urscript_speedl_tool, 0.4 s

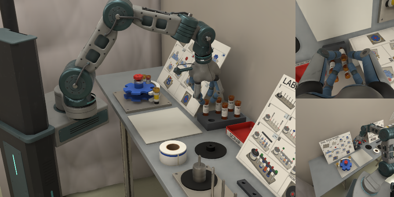R 197 582 1338, 11 97 22, 61 -24 75, 35, tips 0 -27 158, 27 0 158, 0 27 158, -27 0 157. Base. Camera 687, -1 40 92, 100 4 0

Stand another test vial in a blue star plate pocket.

speedl(in_tool([0.000, -0.008, 0.024, 0.00, 0.00, 0.00]), a=5)
rq_move(200)
set_thumb([0.000, 0.000, 0.000])
set_index([0.000, 0.000, 0.000])
set_middle([0.000, 0.000, 0.000])
set_ring([0.000, 0.000, 0.000])
set_base([0.000, 0.000, 0.000])
